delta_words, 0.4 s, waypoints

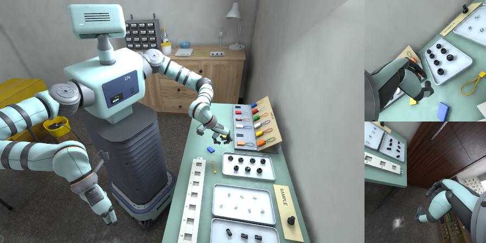R -237 525 248, 0 100 0, 64 0 -77, 16, tips 14 19 91, 14 60 92, 5 36 62. L 143 612 598, 3 100 -5, -100 3 6, 4, tips 14 -27 91, 15 -52 92, 6 -36 62. Base. Camera 688, -4 62 79, 100 6 0

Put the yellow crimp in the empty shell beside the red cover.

R down 1 near 1 tipaway 0 open 1t500500500m500500500 L left 44 down 12 near 80 tipaway 3 ccw 20 tipright 2 open 5t500504500i500496500m499500501 B500500500
